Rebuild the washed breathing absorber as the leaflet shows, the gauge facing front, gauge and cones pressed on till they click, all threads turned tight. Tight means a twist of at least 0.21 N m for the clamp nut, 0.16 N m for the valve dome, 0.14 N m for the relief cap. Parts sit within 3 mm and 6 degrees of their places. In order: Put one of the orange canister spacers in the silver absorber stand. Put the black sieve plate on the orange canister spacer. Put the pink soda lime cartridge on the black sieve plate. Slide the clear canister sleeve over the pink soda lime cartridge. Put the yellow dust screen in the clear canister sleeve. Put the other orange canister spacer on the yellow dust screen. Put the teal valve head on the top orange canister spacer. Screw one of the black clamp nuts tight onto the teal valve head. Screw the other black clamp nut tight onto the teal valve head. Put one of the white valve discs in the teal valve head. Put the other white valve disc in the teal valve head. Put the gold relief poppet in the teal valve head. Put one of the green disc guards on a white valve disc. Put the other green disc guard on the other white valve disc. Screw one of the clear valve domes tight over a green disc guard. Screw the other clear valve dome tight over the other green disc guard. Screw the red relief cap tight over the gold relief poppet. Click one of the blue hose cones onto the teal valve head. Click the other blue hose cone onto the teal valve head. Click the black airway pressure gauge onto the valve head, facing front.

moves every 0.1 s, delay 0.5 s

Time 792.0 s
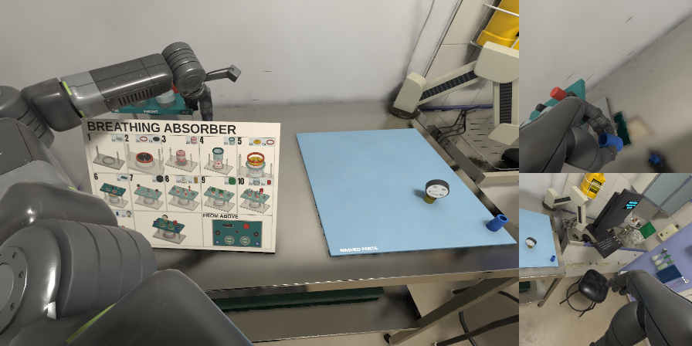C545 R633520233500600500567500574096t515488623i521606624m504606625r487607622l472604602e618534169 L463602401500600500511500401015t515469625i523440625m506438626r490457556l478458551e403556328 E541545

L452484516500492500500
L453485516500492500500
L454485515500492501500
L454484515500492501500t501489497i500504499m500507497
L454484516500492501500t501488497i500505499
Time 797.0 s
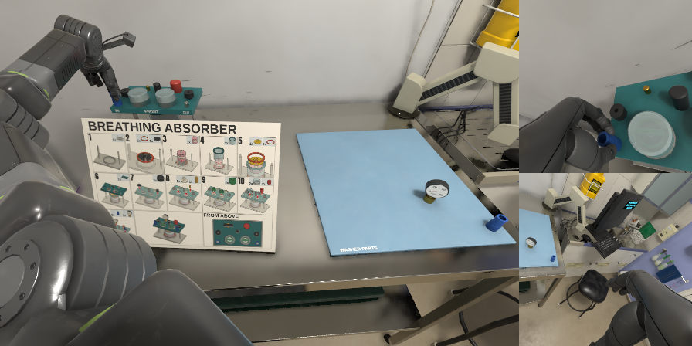C545 R633520233500600500567500574096t515488623i521606624m504606625r487607622l472604602e618534169 L390595427499600502549503413012t515467624i524442624m507438625r490457556l478458551e401556327 E541545

L496518499
L495519499t506466483m504519493
L498502503500500500500
hold
hold
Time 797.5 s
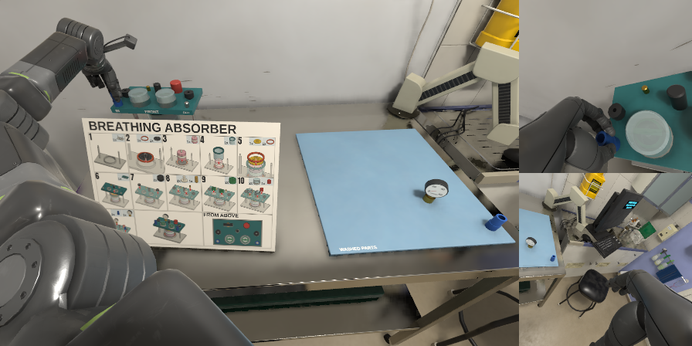C545 R633520233500600501567500574096t515488623i521606624m504606625r487607622l472604602e618534170 L391596428499600504549504413008t514465623i524447623m503438624r490457556l478458551e401557327 E541545

Li498505498m499520492
hold
hold
hold
L498500503498499499500t504475489i499504498m499516494
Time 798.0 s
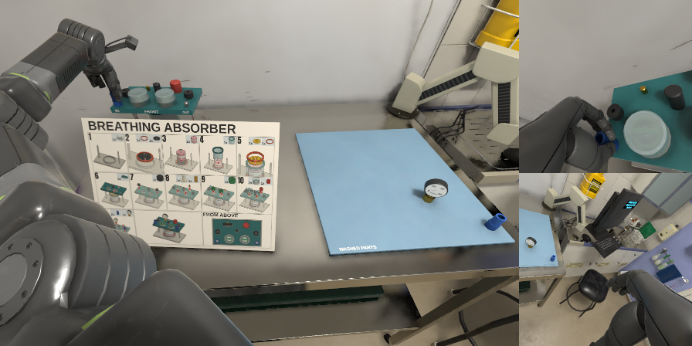C545 R633519233500600500567500574096t515488623i521606624m504606625r487607622l472604602e618534170 L391595428498600504548505412006t515465623i523452621m506437624r490457556l478458551e401557326 E541545

L498496503497499498500t501492498i500501500m499505499
L498496503497499499500t500501500i500499500m500500499
Li500498500m500499499
R501500500 L499497501500500500500t501500499i500497500m501497500
Lt501499499i500497500m500497500
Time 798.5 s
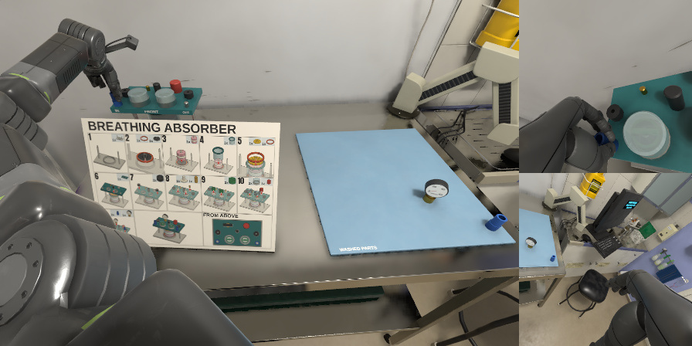C545 R633520233500600500567500574096t515488623i521606624m504606625r487607622l472604602e618534169 L391595428498600504548504413006t515465623i522452621m507436625r490457556l478458551e401557326 E541545

Lt501504499i501489501m500493500r500501502l500501501
Lt501506500i502482503m500493501r500502503l500501504
Lt501507500i501479503m500495501r500502507l500502506
Lt500504501i500489503m500500501r500500504
Lt500501501i500497501m500502500r500501503l500500502
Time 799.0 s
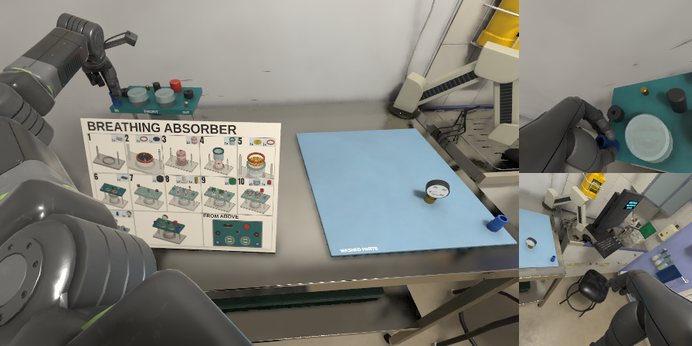C545 R633519233500600500567500574096t515488623i521606624m504606625r487607622l472604602e618534169 L391595427499600500549501413014t514471624i522449622m506435624r490457556l478458551e403555327 E541545

Li500502500r500500502l501500502
Lt500499500
Lt500499500r500500502
L501499499r500500502l500500502
hold
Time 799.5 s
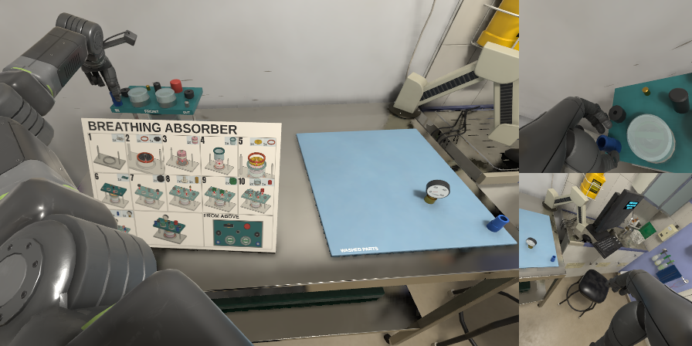C545 R633519233500600500567500574096t515488623i521606624m504606625r487607622l472604602e618534169 L391595428500600501549501413034t515478624i524428625m506429625r490459562l478460556e403555327 E541545

Lr500501501
Lr500501501
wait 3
Lt500501500i500499500m500499500
L501497500
L502489499
L504479498
L513472495500503500500
L525471490500505500500
L537482484500508500500
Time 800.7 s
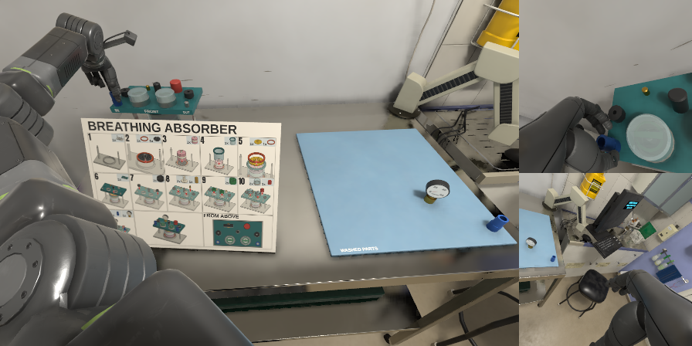C545 R633519233500600500567500574096t515488623i521606624m504606625r487607622l472604602e618534169 L391595427500600501549501413031t515476625i524430625m506430625r490460566l478460560e403555327 E541545

L546496481500509500500
L549504480500510500500
L550505480500511500500
L551505480499511500500
L551505480499510500500
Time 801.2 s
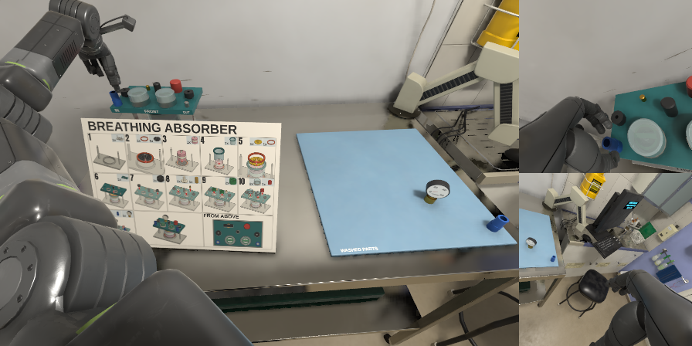C545 R633519233500600500567500574096t515488623i521606624m504606625r487607622l472604602e618534168 L396585425500600501546501411033t515477625i524429625m506429625r490460566l478460560e403555327 E541545

L551505480499510499500
L550505479499511499500e501502500
L549504480500511499500e502501502
L549504480500510500500e504499504
L550504480500510500500e506496507
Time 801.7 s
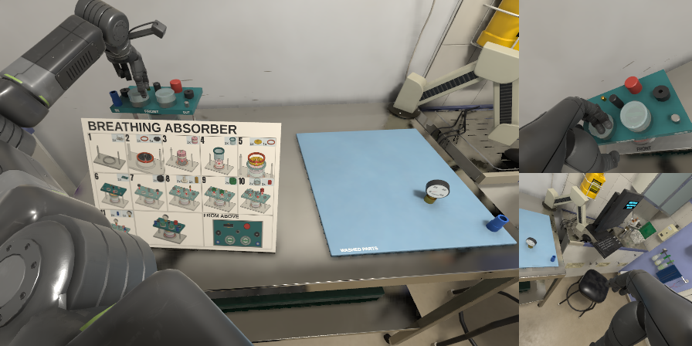C545 R633519233500600500567500574096t515488623i521606624m504606625r487607622l472604602e618534169 L421585415499600501529502404033t515477625i524429625m506429625r490460566l478460560e398558321 E541545

L550505480499511500500e508495510
L551504480499511500500
L550505480499510500500
L549504481500510499500
L549504480500511499500
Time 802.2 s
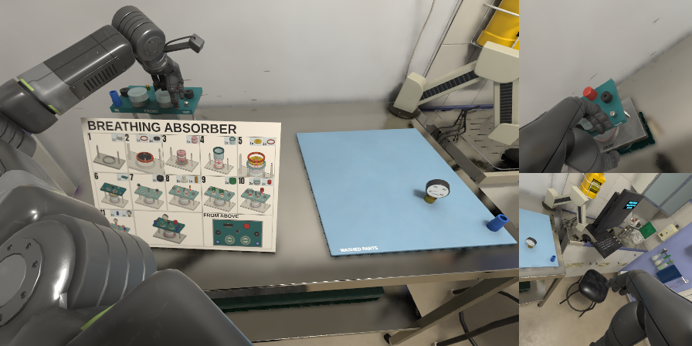C545 R633519233500600500567500574096t515488623i521606624m504606625r487607622l472604602e618534169 L447588404500600502510502401033t515477625i524429625m506429625r490460566l478460560e398558322 E541545

L549504480500511500500
L550504480500510500500e522487517
L549504481500510500500e524486518
L549504481500510499500e527487518
L548505480500510499500
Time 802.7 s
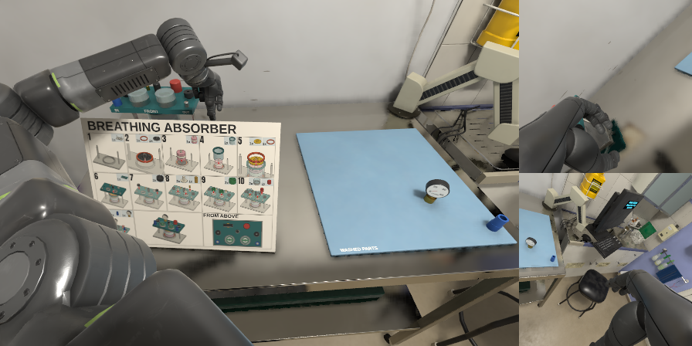C545 R633519233500600500567500574096t515488623i521606624m504606625r487607622l472604602e618534169 L474590393500600501491501400033t515477625i524429625m506429625r490460566l478460560e404555328 E541545

L549504480500511500500
L549504480500511500500
L549504480500510500500
L548504480500510500500e538491514
L546504481500510499500e537491511
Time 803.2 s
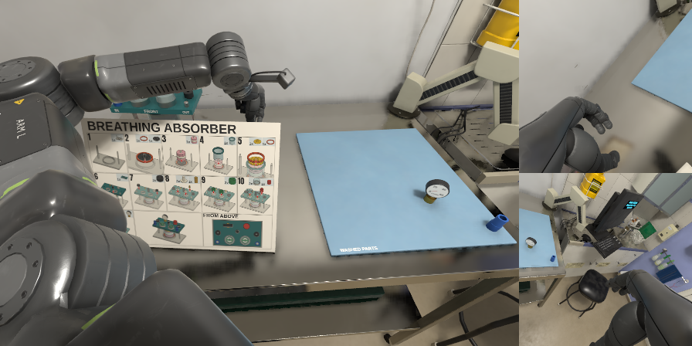C545 R633520233500600500567500574096t515488623i521606624m504606625r487607622l472604602e618534169 L500593382500600501472501404033t515477625i524429625m506429625r490460566l478460560e416549337 E541545

L542506482500510499500
L537510484500508500500
L529518488500505500500
L520525492
L510526495500501499500
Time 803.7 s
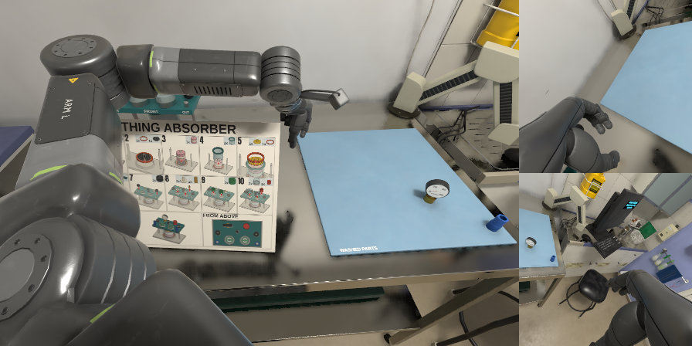C545 R633520233500600500567500574096t515488623i521606624m504606625r487607622l472604602e618534169 L526596370499600501453501411033t515477625i524429625m506429625r490460566l478460560e435544346 E541545

L502519498
L498510500e502501500
Le500499500
hold
hold
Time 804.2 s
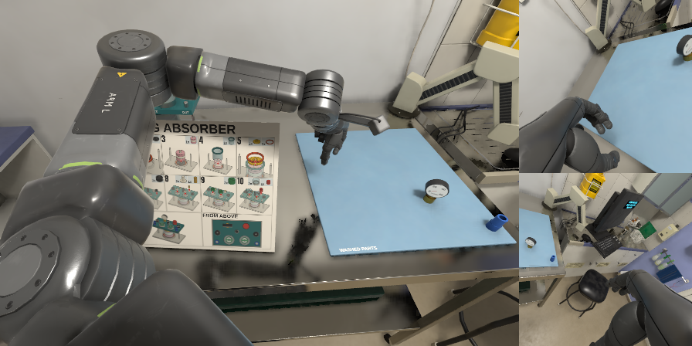C545 R633520233500600500567500574096t515488623i521606624m504606625r487607622l472604602e617534169 L544604363499600501443501418033t515477625i524429625m506429625r490460566l478460560e452545350 E541545

hold
hold
hold
L498499500
hold
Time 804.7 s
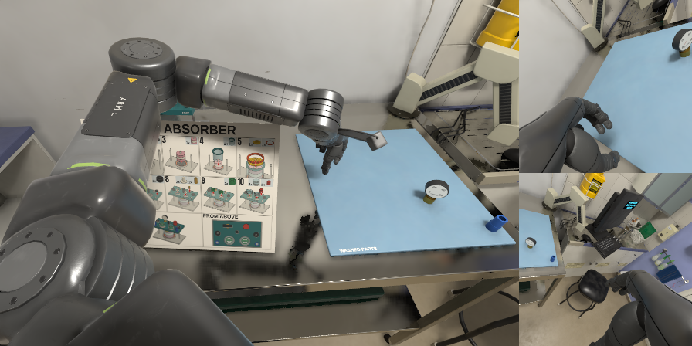C545 R633520233500600500567500574096t515488623i521606624m504606625r487607622l472604602e618534169 L545610362500600501443501418033t515477625i524429625m506429625r490460566l478460560e453547350 E541545

L498499500
hold
hold
B503497500
B512488499
B523477499
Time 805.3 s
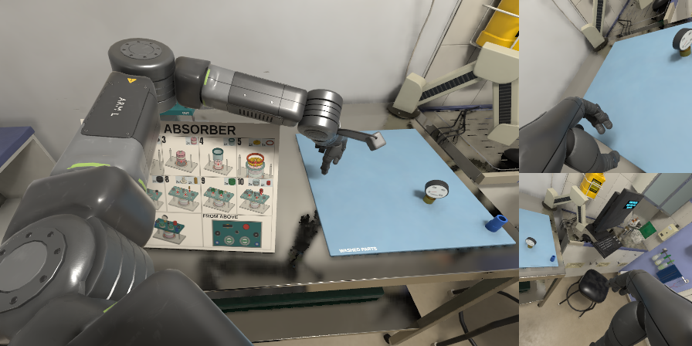C545 R633520233500600500567500574096t515488623i521606624m504606625r487607622l472604602e618534169 L545610362500600501443501418033t515477625i524429625m506429625r490460566l478460560e453547350 E541545

B530469499
B532467500
B529471500
B520481499
B508492499
hold
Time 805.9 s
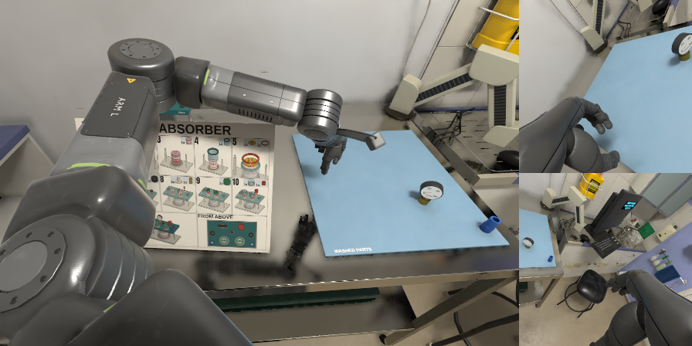C545 R633519233501600500567499574096t515488623i521606624m504606625r487607622l472604602e621534169 L546610362501600501443502418033t515477625i524429625m506429625r490460566l478460560e456547350 E541545

hold
hold
hold
hold
hold
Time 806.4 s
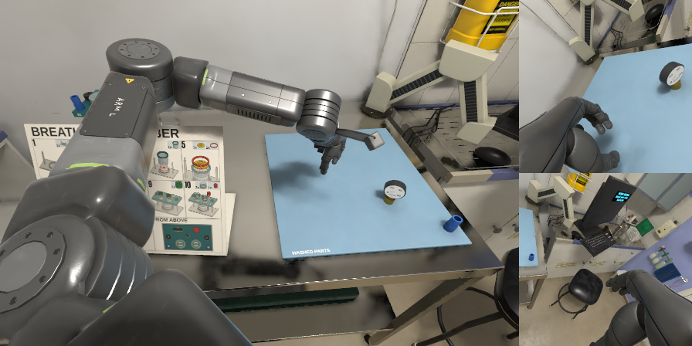C545 R631521233499600500567501574096t515488623i521606624m504606625r487607622l472604602e613534168 L543611362499600501443501418033t515477625i524429625m506429625r490460566l478460560e447547350 E541545

hold
hold
hold
L499498500
L503491499t500506500i500494500m500494500
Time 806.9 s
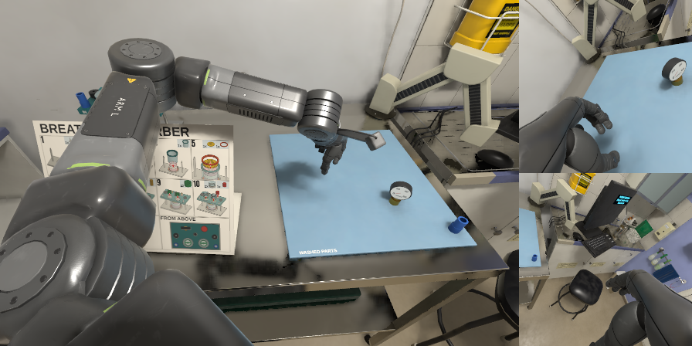C545 R633520233500600500567500574096t515488623i521606624m504606625r487607622l472604602e618534169 L545610362500600501443501418033t515477625i524429625m506429625r490460566l478460560e453547350 E541545

R501500500 L508484496500501500500
L521487491500503500500
L535495485500506500500
L543501481500507500500e541499500
L547504480500507500500e546498497
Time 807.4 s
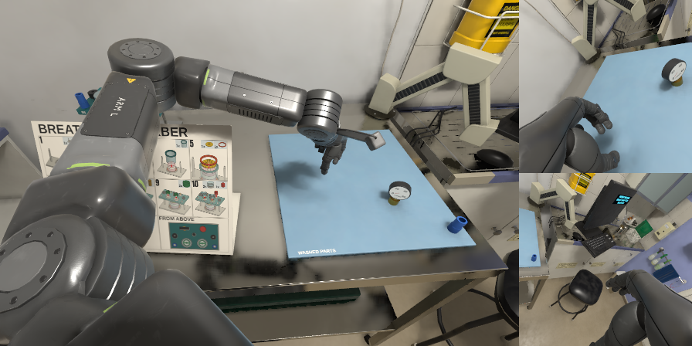C545 R633520233500600500567500574096t515488623i521606624m504606625r487607622l472604602e618534169 L545610362500600501443501418033t515477625i524429625m506429625r490460566l478460560e453547350 E541545

L546505480500508500500
L546505480500508500500
L546504481500508499500
L546505480500508499500e544504487
L545504481500507499500
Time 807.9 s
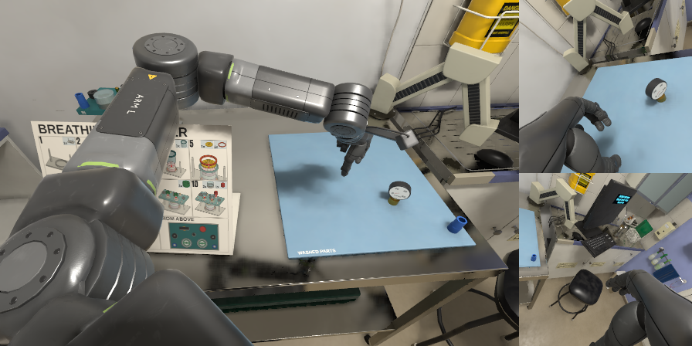C545 R633520233500600500567500574096t515488623i521606624m504606625r487607622l472604602e618534168 L559606356500600501437501422045t515483625i524423625m506423625r490460566l478460560e465546350 E541545

L546504480500507499500
L545504480500507500500
L546504480500508499500
L545505481500508499500e540509473
L542506482500507499500
